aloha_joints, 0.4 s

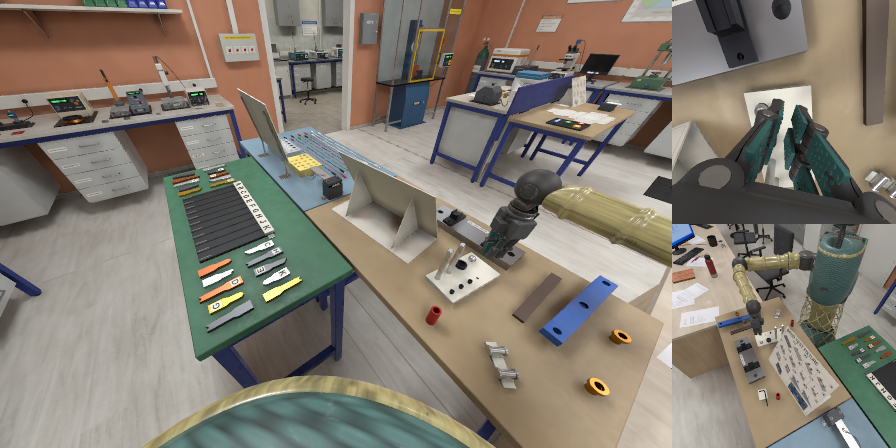R joints 93 55 88 105 91 90 -63, 737 -288 101, 1 0 -100, -92 -38 -1, 13. Torso joints 616. Base. Camera 130 26 623, 72 24 -65, 32 -95 0
[1.631, 0.965, 1.529, 1.831, 1.595, 1.565, -1.099, 0.12, 0.616, 0.000, 0.000, 0.000]

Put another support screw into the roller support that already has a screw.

[1.603, 1.003, 1.508, 1.977, 1.573, 1.521, -1.393, 0.12, 0.617, 0.000, 0.000, 0.000]
